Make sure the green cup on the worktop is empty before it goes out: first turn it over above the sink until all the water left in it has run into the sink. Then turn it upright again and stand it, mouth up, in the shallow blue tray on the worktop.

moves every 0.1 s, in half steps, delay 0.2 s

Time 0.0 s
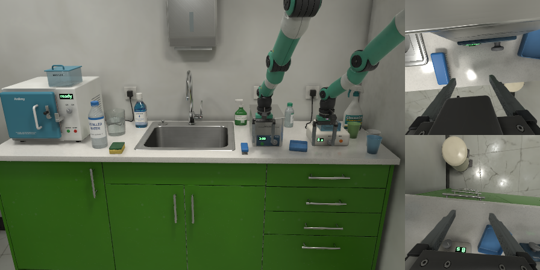C519 R644648628500600500400500506080e661543589 L573648642500600500600500494080e578543600

hold
B500500504
B499498515
B498497530
B497495545
B497494557
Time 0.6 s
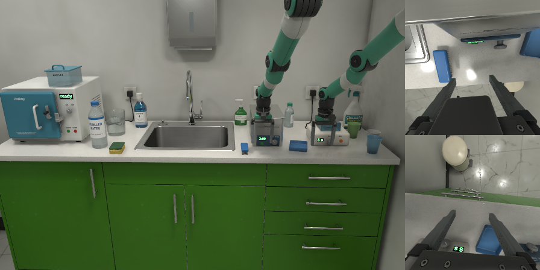C519 R642648628500600500400500504080e661543590 L571648640500600500600500497080e577543599

B497493565
B496493570
B496492572
B496492571
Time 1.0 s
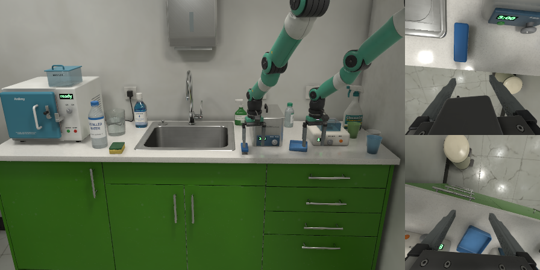C519 R630648627500600500401500486080e656543592 L558648627500600500599500514080e572543588

B497493565
B497494556
B497495545
B498497531
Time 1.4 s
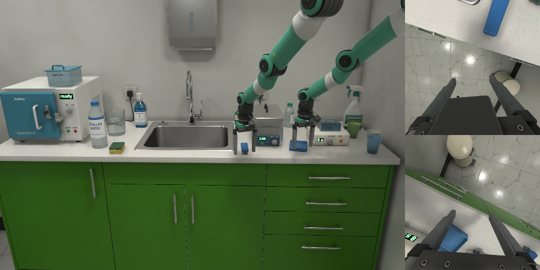C519 R616648622500600500406500466080e648543594 L546648608500600500594500534080e567543572

B499499516
hold
hold
hold
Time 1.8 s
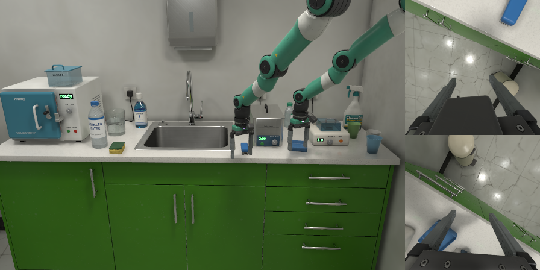C519 R611648620500600500409500459080e645543594 L542648600500600500591500541080e566543564

hold
R500500503503498500500
R505504522514486499500
R511508543528472498500
R519504568545456493500
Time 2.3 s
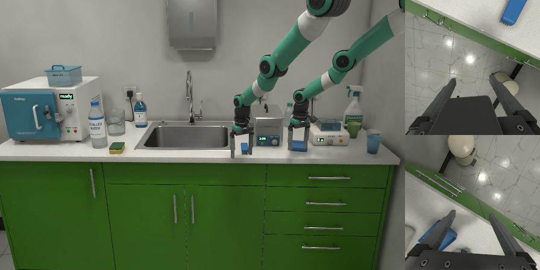C519 R611648620500600500409500459080e645543594 L542648600500600500591500541080e566543565

R523494585557446491500
R525476594567442488500
R533458598571444487500
R541440600576448488500
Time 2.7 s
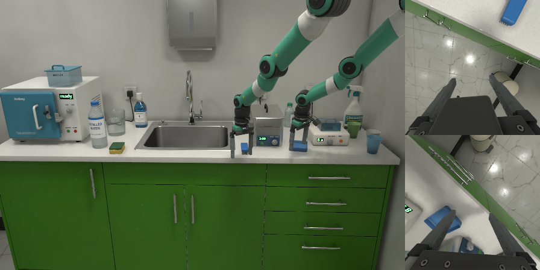C519 R614649630500597523420514441080e651550588 L542648600500600500591500541080e566543565

R553426599579452490500
R569420586578454495500
R578422568574454496500
R576438537558456496500
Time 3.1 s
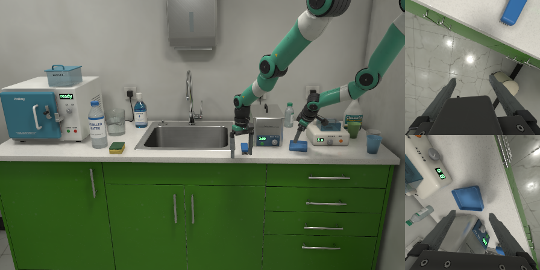C519 R620640647493579561444547432080e665560578 L542648600500600500591500541080e566543565

R559456510544462495500
R535476495525474495500
R516488493513488497500
hold
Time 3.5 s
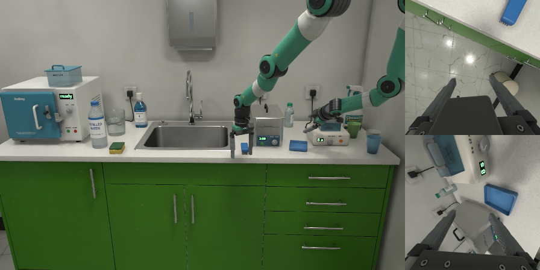C519 R632629656475553581462571441080e682564567 L542648600500600500591500541080e566543565

hold
hold
hold
R496492507503498500500
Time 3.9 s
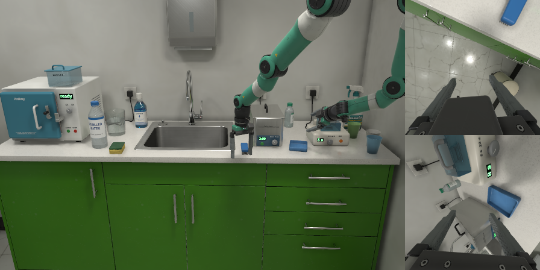C519 R634628655471549582465575443080e685564564 L542648600500600500591500541080e566543565

R491474524511492496500
R485444550523482491500
R481412573537474484500
R484382591550464474500
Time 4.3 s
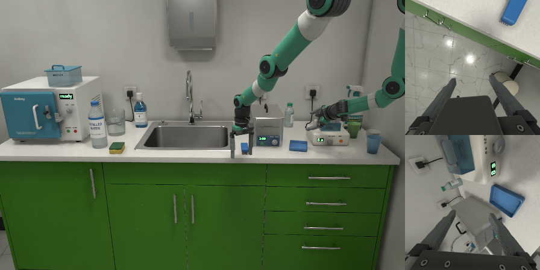C519 R633625657470547583468577445080e684564565 L542648600500600500591500541080e566543565

R492360600561458462500
R510352603567456444500
R534358599570454428500
R563378590567456410500
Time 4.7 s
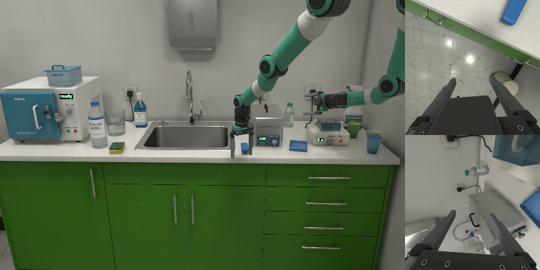C519 R631605673457527586493594467080e683564569 L542648600500600500591500541080e566543565

R598412579559460395500
R635450566547466385500
R673484551531474382500
R706508532514482384500
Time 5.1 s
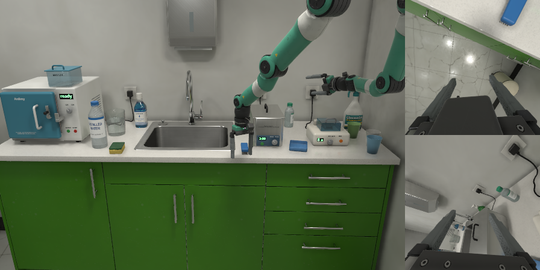C519 R643585689447520582548587510080e684563577 L542648600500600500591500541080e566543565

R727524510499490389500
R730528490486496402500
R716526472478502417500
R686520462476504435500
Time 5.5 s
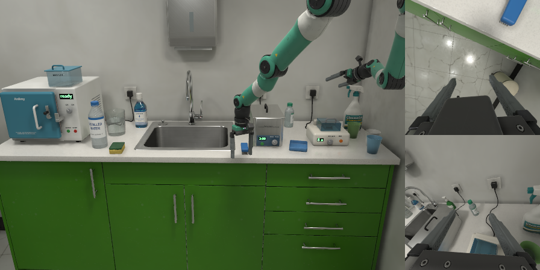C519 R678586694460546579590536524080e691561585 L542648600500600500591500541080e566543565

R641514462479506454500
R588510472485504472500
R541506485
hold
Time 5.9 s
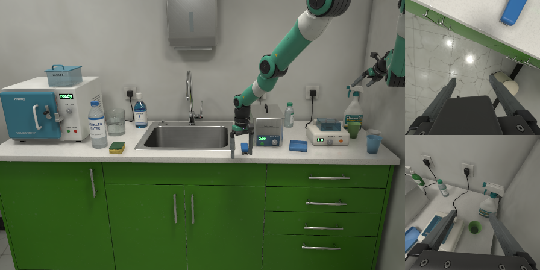C519 R709589688483566573598503520080e697559588 L542648600500600500591500541080e566543565

hold
hold
hold
hold
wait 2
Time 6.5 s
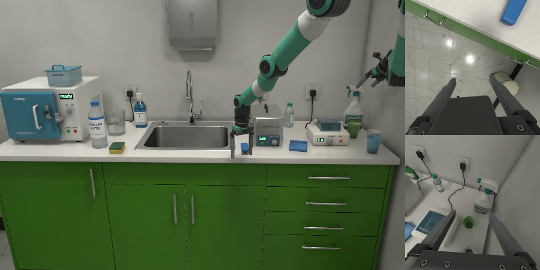C519 R712590687486569571598500520080e698559589 L542648600500600500591500541080e566543565

hold
R500502500 L500502500
R500512500e500512500 L500512500e500512500
R500526500e500526500 L500526500e500528500
R498542499e500542500 L500542500e500542500
R500554500e498550499 L500554500e499548502
R500564500e498556499 L499566502e500554500
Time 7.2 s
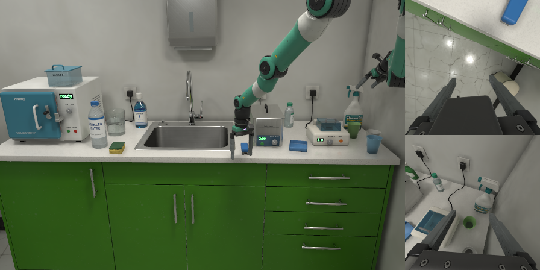C519 R712592687486569571598500520080e698560589 L542650600500600500591500541080e566545565

R500566500e498556499 L500568500e500556500
R500562500e498556499 L499566502e501558498
R500556500e498556499 L497560503e500556500
R500556500e500556500 L497560503e501556498
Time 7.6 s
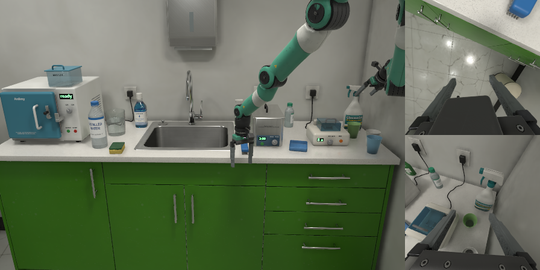C519 R712602687486569571598500520080e698570588 L542661599499600501591500541080e566554565

R500554500e500556500 L497556503e500556500
R500556500e500556500 L499558502e500556500
R500558500e500556500 L499560502e500556500
R500558500e500556500 L499560502e500556500
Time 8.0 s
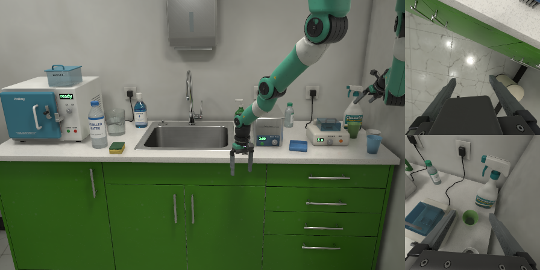C519 R712612687486569571598500520080e698580588 L542671599499600501591500541080e566564565

R500556500e500556500 L499558502e500556500
R500552500e500554500 L499554504e500554500
R500542500e500554503 L499546504e500556500
R500530500e500540503 L500534503e501544498
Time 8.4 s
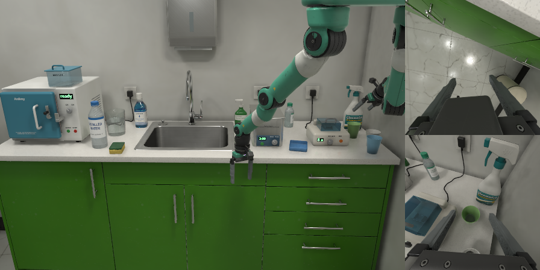C519 R712622687486569571598500520080e698590588 L542681599499600501591500541080e566574565

L499518502e501524498
hold
hold
hold
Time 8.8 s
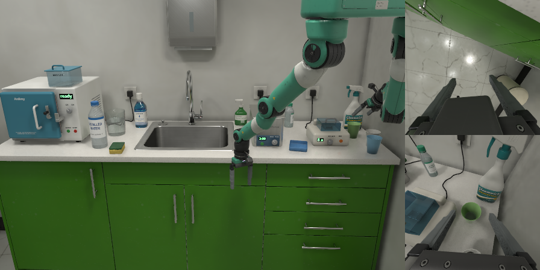C519 R712628687486569571598500520080e698598589 L542687600500600500591500541080e566582565

R499508502
R498532506491492498500
R495562512484482497500
R495586522484482497500
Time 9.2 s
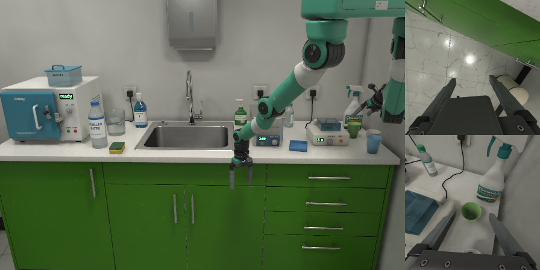C519 R712629687486569571598500520080e698598589 L542687600500600500591500541080e566582565

R493598530490488497500
R488594537494494498500
R487582544
R488562542
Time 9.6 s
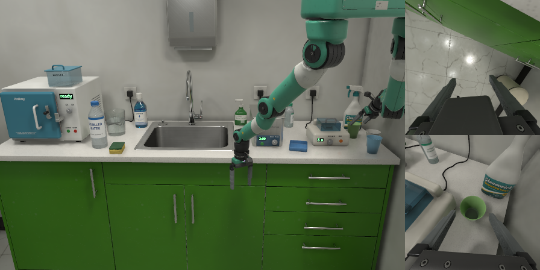C519 R711644691480575564596500529080e701594595 L542687600500600500591500541080e566582565

R490544534
R495524519
R498510509
hold
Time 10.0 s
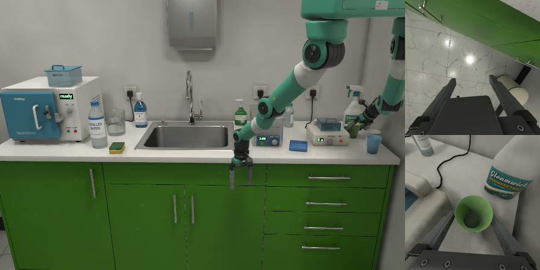C519 R709654698480575563595500530080e702589604 L542687600500600500591500541080e566582565

R500500500500500500497
hold
hold
R500502500500500500497
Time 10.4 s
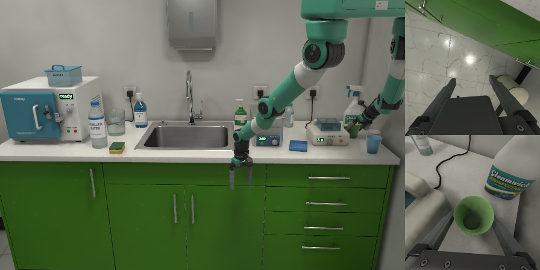C519 R709655699480575563595500530079e702588606 L542687600500600500591500541080e566582565

hold
R500500500500500500497
hold
R500500500500500500497
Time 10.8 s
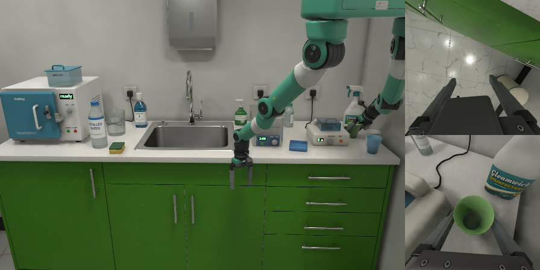C519 R709655698480575563595500530071e702588606 L542687600500600500591500541080e566582565

hold
R500500500500500500497
hold
R500500500500500500497
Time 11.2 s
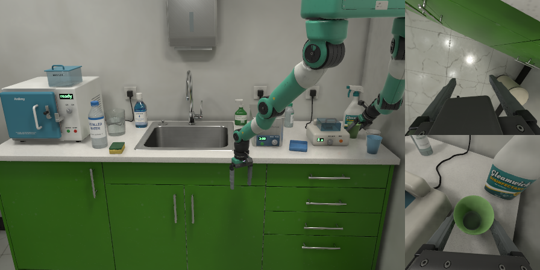C519 R709655698480575563595500530065e702588606 L542687600500600500591500541080e566582565

hold
hold
hold
R500500500500500500497
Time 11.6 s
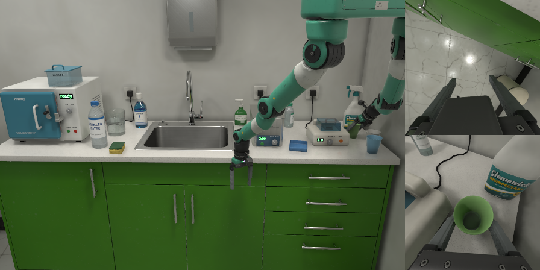C519 R709655699480575563595500530063e702588606 L542687600500600500591500541080e566582565

R500500500500500500496
R500500500500500500508
hold
R500500500500500500508
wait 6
R502488501
R502472501
R500444500
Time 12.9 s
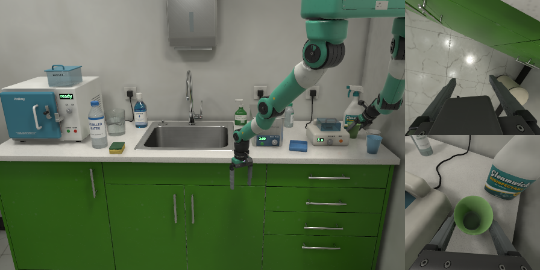C519 R709655699480575563595500530062e702588606 L542687600500600500591500541080e566582565

R498422493
R491404474500498500500
R484398450500494500500
R474410418502490501500
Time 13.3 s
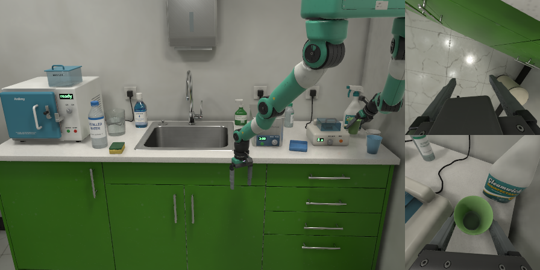C519 R709647698480575563595500530062e701590603 L542687600500600500591500541080e566582565

R468428395502488501500
R464452378499486502500
R460468373499486502500
R459482369499484502500
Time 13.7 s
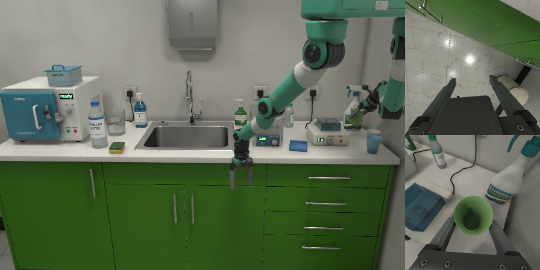C519 R705631687478575563594499533062e698596593 L542687600500600500591500541080e566582565

R457490367499484502500
R458494366500484500500
R459496369500484500500
R462496374499486502500
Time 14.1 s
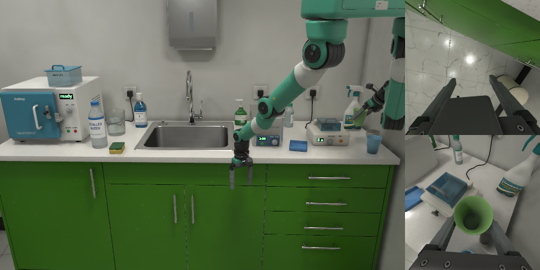C519 R699626664473575560591500541062e693602576 L542687600500600500591500541080e566582565

R463496385499486502500
R471496407
R477498434500492500500
R487500463
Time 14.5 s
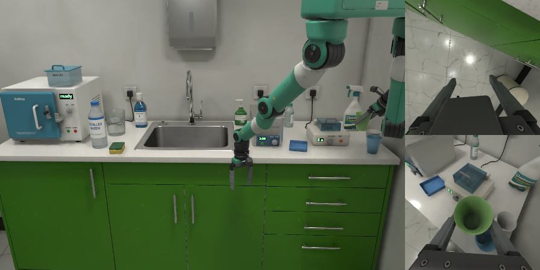C519 R692625642468575558588500548062e685603559 L542687600500600500591500541080e566582565

hold
hold
R498500499
hold
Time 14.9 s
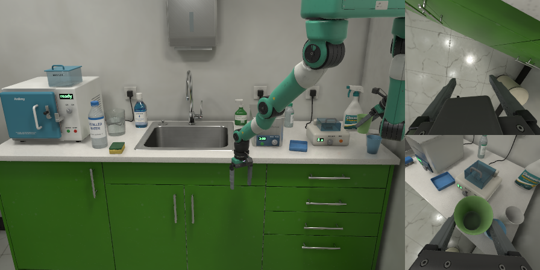C519 R689625633466575557586500551062e681603553 L542687600500600500591500541080e566582565

hold
B502504500
B505510500
B510517501
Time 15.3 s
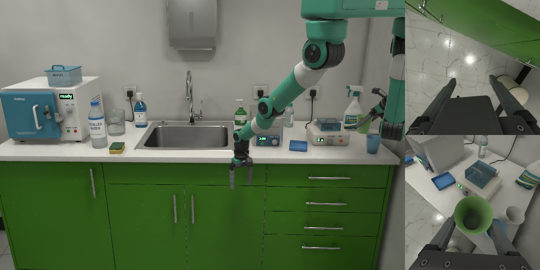C519 R689625633466575557586500551062e681603553 L542687600500600500591500541080e566582565

B514524502
B517531502
B520537502
B524543503
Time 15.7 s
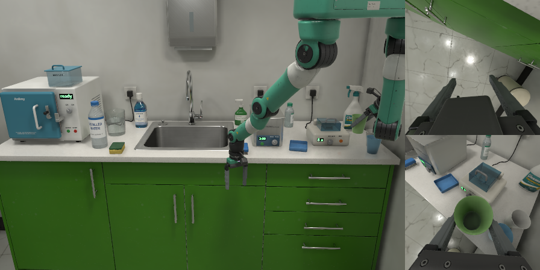C519 R682625634466575557586500552062e673603554 L535687600500600500591500541080e558582565

B527548503
B529552503
B530555503
R500500500 B532559504
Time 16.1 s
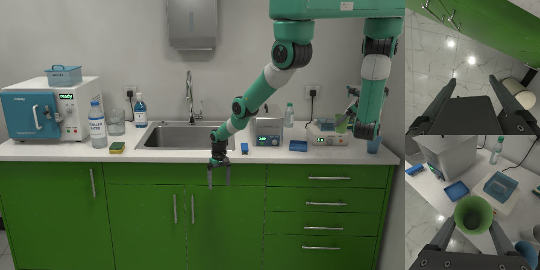C519 R660625636466575556585500552062e652603556 L514687601500600500591500542080e538582566

B534561504
B534562504
B534563504
B534563504
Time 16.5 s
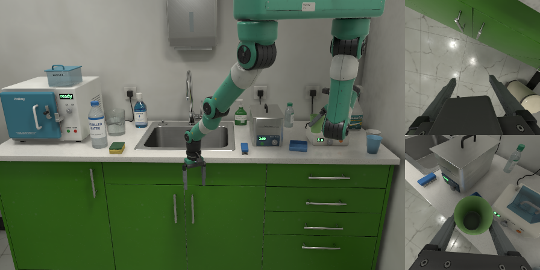C519 R631625638465575556585500553062e624603558 L484687602500600500590500543080e509582567

B534561504
B533559503
B532556503
B530553503
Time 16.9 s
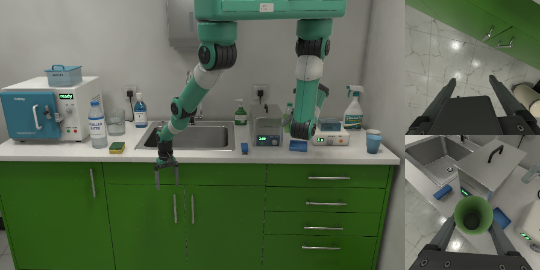C519 R599625640464575556584500554062e593603560 L453687602500600500590500544080e478582568

B527549503
B524544503
B521539503
B518533502
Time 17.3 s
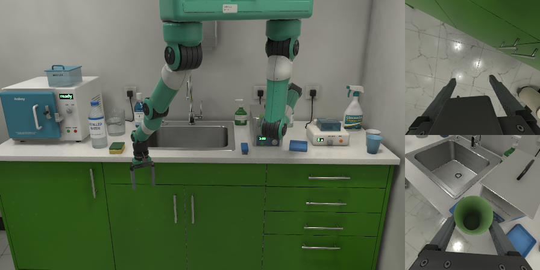C519 R571625642464575555584500555062e566603562 L426687603500600500589500545080e451582569

B514526501
B510519501
B507512501
hold
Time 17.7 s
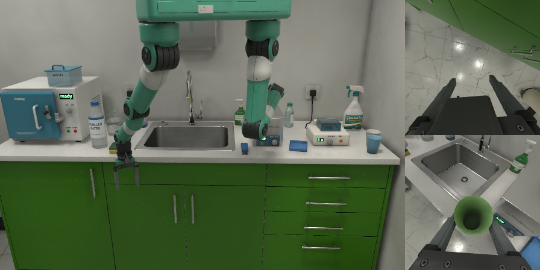C519 R554625643464575555583500555062e549603562 L408687603500600500589500546080e434582569

hold
hold
hold
hold
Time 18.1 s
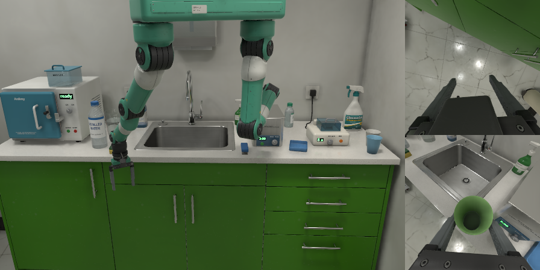C519 R550625643464575555583500555062e546603563 L405687603500600500589500546080e431582569

hold
R480506517497504503500
R461512538495506509500
R433522564490510515500
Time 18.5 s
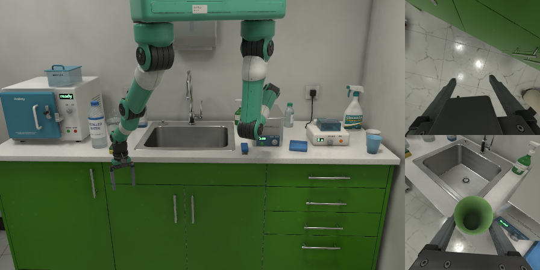C519 R550625643463575555583500555062e546603563 L405687603500600500589500546080e431582569

R413526581487514518500
R399530595485516521500
R392532600484516523500
R391534602484518523500
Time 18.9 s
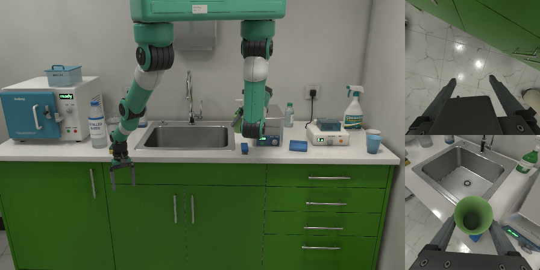C519 R541628652461575553586509551062e550603566 L405687603500600500589500546080e431582569

R388534602484518523500
R388534602482520524500
R390534603478524526500
R390532603474530531500
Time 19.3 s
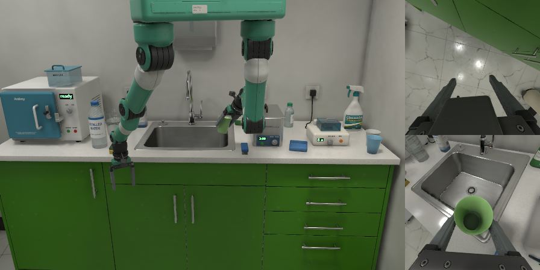C519 R522634670457576549588525540062e551603582 L405687603500600500589500546080e431582569

R391532602469536534500
R399530595464546540500
R411526585460554542500
R432518566458558543500
